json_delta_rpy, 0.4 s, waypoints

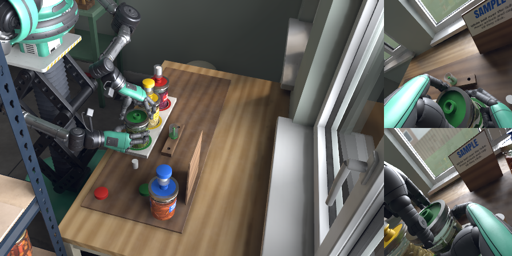R 418 -162 85, 25 92 -31, 97 -26 0, 74, tips 16 3 125, 24 92 126, 6 92 126, -10 42 56, -22 42 51. L 421 -155 149, 1 0 -100, -90 -43 -1, 93, tips 15 8 124, 23 -98 127, 6 -102 125, -10 -41 66, -21 -39 60. Base. Camera 806 -1078 963, -14 74 -65, 97 25 7

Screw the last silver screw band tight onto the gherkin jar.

{"right": {"position": {"x": -0.1, "y": -0.5, "z": 0.1}, "grip": 0.61, "thumb": {"thumb_x": 1.6, "thumb_y": 34.8, "thumb_z": -4.1}, "index": {"index_x": -1.4, "index_y": -19.4, "index_z": -0.1}, "middle": {"middle_x": -0.4, "middle_y": -17.3, "middle_z": -2.1}, "ring": {"ring_x": -0.2, "ring_y": 0.2, "ring_z": -0.4}, "little": {"little_x": 0.4, "little_y": 0.0, "little_z": 0.0}}, "left": {"position": {"x": -0.6, "y": -1.1, "z": 0.0}, "rotation": {"roll": -0.1, "pitch": 0.0, "yaw": -0.2}, "grip": 0.73, "thumb": {"thumb_x": 1.0, "thumb_y": -26.3, "thumb_z": 2.9}, "index": {"index_x": -0.7, "index_y": 8.0, "index_z": 1.5}, "middle": {"middle_x": 0.0, "middle_y": 12.1, "middle_z": 0.0}, "ring": {"ring_x": 0.0, "ring_y": 0.0, "ring_z": -3.0}, "little": {"little_x": 1.0, "little_y": 0.0, "little_z": -3.0}}}
